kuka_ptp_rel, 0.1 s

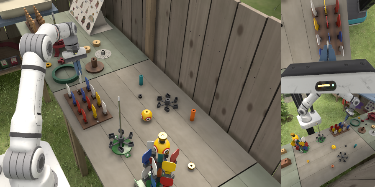R joints -53 44 72 -10 81 151, 444 451 1033, -3 -33 -94, -100 8 0, 2. Torso joints 541. Base. Camera 98 -665 1939, 40 61 -68, 84 -54 1

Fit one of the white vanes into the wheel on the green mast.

PTP_REL {A1 1.82, A2 -2.05, A3 3.59, A4 0.03, A5 -1.37, A6 0.54}
GRIP(0.0)
